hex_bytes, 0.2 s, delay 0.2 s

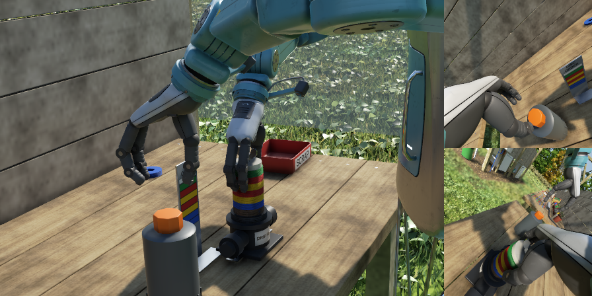R 27 378 1032, 0 100 -1, -41 -1 -91, 52, tips 15 12 125, 21 80 125, 4 79 126. L -95 286 813, 0 100 0, 95 0 -30, 52, tips 15 -13 124, 21 -80 126, 4 -80 125. Base. Camera 509, -1 30 96, 100 5 0

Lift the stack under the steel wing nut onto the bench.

8008027BA800800800A38800800800800800800800800800800800800800800800753800800800800800800800800800800800800
